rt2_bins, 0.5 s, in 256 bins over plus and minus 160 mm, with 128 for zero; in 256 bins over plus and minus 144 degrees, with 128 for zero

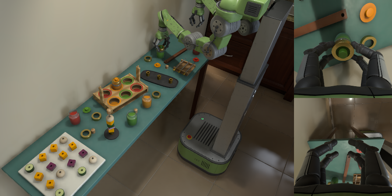R 466 -365 141, 1 -1 -100, -100 1 -1, 26, tips 18 -21 147, 18 21 146, -18 21 146, -18 -21 146. L 551 21 86, 2 -1 -100, 46 89 1, 38, tips 19 27 145, 18 -27 145, -18 -28 145, -18 28 145. Base. Camera -260 1405 1131, 39 -59 -70, -82 -57 3

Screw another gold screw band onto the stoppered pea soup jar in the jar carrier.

0 128 128 128 128 128 128 201 128 128 128 128 128 128 128 128 128 128 128 128 128 128 126 128 128 75 208 128 128 128 128 128 128 128 128 128 128 128 128 128 128 128
